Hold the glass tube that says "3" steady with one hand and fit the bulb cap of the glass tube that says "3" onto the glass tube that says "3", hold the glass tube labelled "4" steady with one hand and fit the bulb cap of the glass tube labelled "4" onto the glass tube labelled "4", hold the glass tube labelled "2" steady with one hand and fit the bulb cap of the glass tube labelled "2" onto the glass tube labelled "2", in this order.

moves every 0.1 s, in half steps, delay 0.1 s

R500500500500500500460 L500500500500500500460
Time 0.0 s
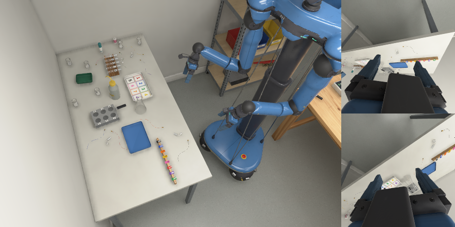C558 R534849544472592471508472404094e626816543 L584848456448585506488500401094e691816467

R497498497503494503460 L507496490500498500460
R493494496506484505460 L515492476500494500460
R486488492510468512500 L530484451501486501500
R477482487516452518500 L543476425501478501460
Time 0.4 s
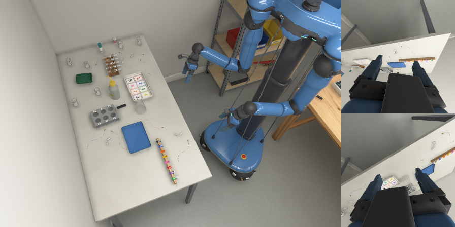C558 R532847543472592472522478405082e624816544 L587846450447585504494501400070e693816467

R471478484519442521460 L555474409500474500472
R470476483520436522463 L558472401500470500500
R468476481522434523500 L561470398501468501500
R467476483523434525500 L561470398500468503500
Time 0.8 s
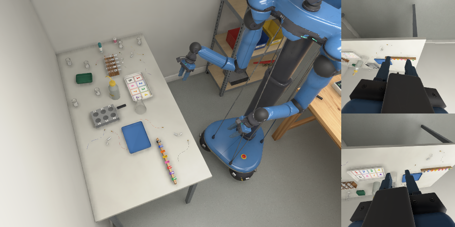C558 R526842539469591472566499425030e618816545 L600840429447584494516502401042e697816471

R467476483525436523500 L561470398499466501500
R468474481525436523500 L563470398499466501500
R468474481525436523500 L563470398499468501500
R467474480525436523500 L566470398497468500500
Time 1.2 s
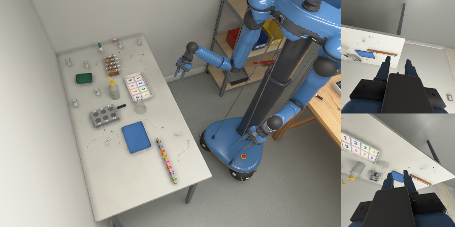C558 R518837535466591474591525467030e611816546 L614834407448583481539503408042e694816472

R467474480525434523500 L568470399497468500500
R467474480526434522500 L569470400497470500500
R467474480526436522500 L567472406497474500500
R467474480526436522500 L564474415497476500500
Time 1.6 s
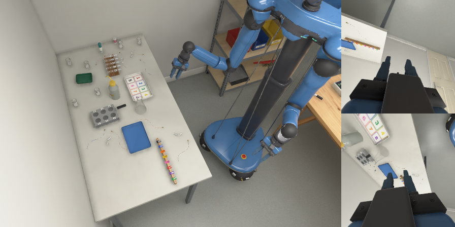C558 R511831530464590475588542521030e603815546 L628827385453583469558502419042e689816466

R467474480528436523500 L552478433497480500500
R468474478528436523500 L535486457497488500500
R467474480527436520500 L519492477499494499500
R467474480530436520500
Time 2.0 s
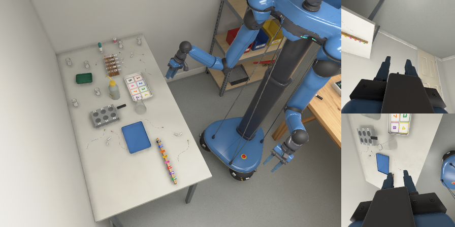C558 R503825525461589475558545568030e595814544 L637824375456582463566502425042e687816461

R468474481529436522500
R470474480529436522500
R468472478530438520500
R468472478532438519500
